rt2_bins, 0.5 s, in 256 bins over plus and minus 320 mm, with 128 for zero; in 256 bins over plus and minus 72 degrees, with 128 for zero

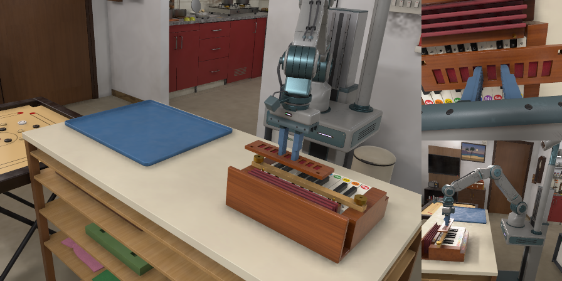R 607 234 151, 0 0 -100, -3 -100 0, 26. Base. Camera 1399 657 551, -70 -60 -39, -66 75 4

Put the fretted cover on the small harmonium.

0 134 147 122 128 128 128 255 128 128 128
